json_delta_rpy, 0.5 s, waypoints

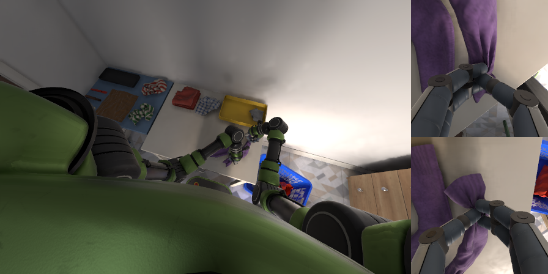R 504 -159 833, 0 0 -100, 2 -100 0, 0, tips 0 -7 145, 12 3 146, -12 3 146. L 341 -73 833, 0 0 -100, -80 -60 0, 0, tips 0 2 143, 12 1 145, -12 2 145. Base. Camera 89 17 1670, 37 12 -92, 31 -95 0

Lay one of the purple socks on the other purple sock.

{"right": {"position": {"x": 15.7, "y": 61.6, "z": 20.2}, "rotation": {"roll": 0.1, "pitch": 0.0, "yaw": 0.0}, "thumb": {"thumb_x": 0.0, "thumb_y": 30.0, "thumb_z": -19.7}, "index": {"index_x": 0.0, "index_y": -24.6, "index_z": -14.2}, "middle": {"middle_x": 0.0, "middle_y": -22.0, "middle_z": -13.0}}, "left": {"position": {"x": 16.0, "y": 62.2, "z": 20.7}, "rotation": {"roll": -3.1, "pitch": -5.4, "yaw": 2.2}, "thumb": {"thumb_x": 0.0, "thumb_y": -24.2, "thumb_z": -16.5}, "index": {"index_x": 0.0, "index_y": 20.8, "index_z": -12.7}, "middle": {"middle_x": 0.0, "middle_y": 19.3, "middle_z": -11.8}}, "base": {"forward": 0.0, "left": 0.1, "turn_left": 0.0}}
